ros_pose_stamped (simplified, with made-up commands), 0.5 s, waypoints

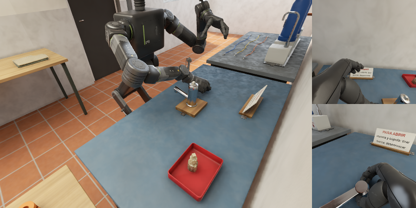R 422 63 19, -14 58 -81, 97 24 0, 36, tips 15 22 124, 24 72 125, 7 73 125, -10 40 65, -21 39 59. L 421 126 322, 21 -71 -67, -98 -18 -11, 96, tips 15 12 123, 21 -106 124, 4 -106 125, -13 -107 122, -28 -104 102. Base. Camera 762 -756 546, -54 59 -60, 77 64 -7
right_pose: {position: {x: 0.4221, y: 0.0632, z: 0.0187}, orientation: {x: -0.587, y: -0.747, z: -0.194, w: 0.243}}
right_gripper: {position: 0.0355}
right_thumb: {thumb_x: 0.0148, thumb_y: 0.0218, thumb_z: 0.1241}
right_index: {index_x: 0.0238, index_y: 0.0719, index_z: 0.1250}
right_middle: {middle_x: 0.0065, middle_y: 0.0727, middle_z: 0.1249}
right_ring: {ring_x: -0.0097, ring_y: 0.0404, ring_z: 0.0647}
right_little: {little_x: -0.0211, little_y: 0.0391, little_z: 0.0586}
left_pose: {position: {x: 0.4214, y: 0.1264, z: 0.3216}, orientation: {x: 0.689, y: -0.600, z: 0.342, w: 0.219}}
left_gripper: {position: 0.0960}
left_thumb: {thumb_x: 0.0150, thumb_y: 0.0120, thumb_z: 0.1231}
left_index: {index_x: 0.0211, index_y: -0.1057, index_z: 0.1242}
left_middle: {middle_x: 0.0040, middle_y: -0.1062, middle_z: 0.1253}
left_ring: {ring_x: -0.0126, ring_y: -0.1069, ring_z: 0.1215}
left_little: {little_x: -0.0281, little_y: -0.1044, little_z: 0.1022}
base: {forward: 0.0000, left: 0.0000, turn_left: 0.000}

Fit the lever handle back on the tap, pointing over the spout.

right_pose: {position: {x: 0.4237, y: 0.0481, z: 0.0701}, orientation: {x: -0.582, y: -0.752, z: -0.190, w: 0.246}}
right_gripper: {position: 0.0186}
right_thumb: {thumb_x: 0.0168, thumb_y: 0.0461, thumb_z: 0.1168}
right_index: {index_x: 0.0219, index_y: 0.0575, index_z: 0.1212}
right_middle: {middle_x: 0.0057, middle_y: 0.0591, middle_z: 0.1207}
right_ring: {ring_x: -0.0096, ring_y: 0.0404, ring_z: 0.0590}
right_little: {little_x: -0.0202, little_y: 0.0401, little_z: 0.0543}
left_pose: {position: {x: 0.4217, y: 0.1263, z: 0.3216}, orientation: {x: 0.689, y: -0.601, z: 0.342, w: 0.218}}
base: {forward: -0.0001, left: -0.0002, turn_left: 0.000}
